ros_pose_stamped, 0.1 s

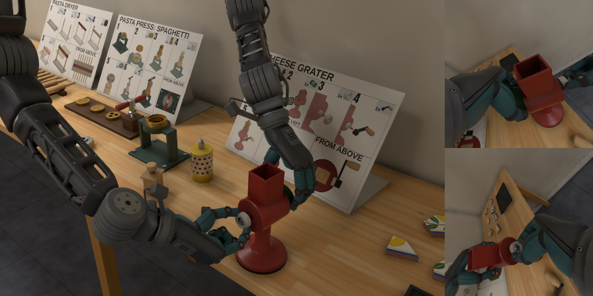R 475 -114 125, -2 99 -10, 77 -5 -64, 12, tips 14 29 124, 15 66 125, 6 45 63, -11 43 56. L 482 0 130, -1 -17 -98, -100 -3 1, 47, tips 14 -15 124, 21 -82 126, 4 -72 124, -12 -74 122. Camera 865 -547 637, -61 60 -52, 71 71 0
right_pose: {position: {x: 0.4751, y: -0.1139, z: 0.1249}, orientation: {x: -0.670, y: -0.321, z: -0.279, w: 0.609}}
right_gripper: {position: 0.0118}
right_thumb: {thumb_x: 0.0144, thumb_y: 0.0287, thumb_z: 0.1242}
right_index: {index_x: 0.0149, index_y: 0.0663, index_z: 0.1251}
right_middle: {middle_x: 0.0064, middle_y: 0.0446, middle_z: 0.0629}
right_ring: {ring_x: -0.0108, ring_y: 0.0433, ring_z: 0.0559}
left_pose: {position: {x: 0.4820, y: -0.0005, z: 0.1301}, orientation: {x: 0.714, y: -0.695, z: 0.057, w: 0.065}}
left_gripper: {position: 0.0470}
left_thumb: {thumb_x: 0.0143, thumb_y: -0.0154, thumb_z: 0.1241}
left_index: {index_x: 0.0208, index_y: -0.0825, index_z: 0.1258}
left_middle: {middle_x: 0.0039, middle_y: -0.0722, middle_z: 0.1241}
left_ring: {ring_x: -0.0124, ring_y: -0.0739, ring_z: 0.1217}

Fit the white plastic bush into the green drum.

right_pose: {position: {x: 0.4757, y: -0.1061, z: 0.1249}, orientation: {x: -0.670, y: -0.321, z: -0.279, w: 0.609}}
right_gripper: {position: 0.0000}
right_thumb: {thumb_x: 0.0154, thumb_y: 0.0476, thumb_z: 0.1183}
right_index: {index_x: 0.0184, index_y: 0.0475, index_z: 0.1191}
right_middle: {middle_x: 0.0063, middle_y: 0.0441, middle_z: 0.0636}
right_ring: {ring_x: -0.0103, ring_y: 0.0429, ring_z: 0.0559}
left_pose: {position: {x: 0.4826, y: -0.0006, z: 0.1300}, orientation: {x: 0.714, y: -0.695, z: 0.057, w: 0.065}}
left_gripper: {position: 0.0322}
left_thumb: {thumb_x: 0.0171, thumb_y: -0.0340, thumb_z: 0.1210}
left_index: {index_x: 0.0201, index_y: -0.0659, index_z: 0.1240}
left_middle: {middle_x: 0.0039, middle_y: -0.0725, middle_z: 0.1235}
left_ring: {ring_x: -0.0124, ring_y: -0.0737, ring_z: 0.1217}
